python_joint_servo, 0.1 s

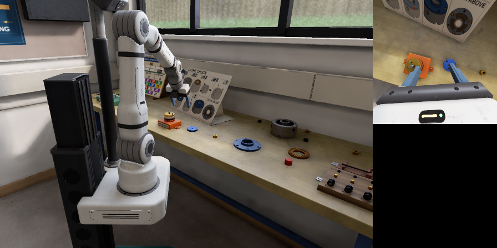R joints -71 -1 124 -3 32 6, 217 427 999, 17 39 -90, 92 -40 0, 75. Torso joints 397. Base. Camera 244 -782 1357, 0 93 -36, 100 0 1
arm.servo_j([-1.231, -0.026, 2.163, -0.050, 0.566, 0.106])
arm.gripper.move(0.075)
torso.move(0.397)
base.move(0.000, 0.000, 0.000)

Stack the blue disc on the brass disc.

arm.servo_j([-1.128, -0.014, 2.163, 0.181, 0.579, -0.365])
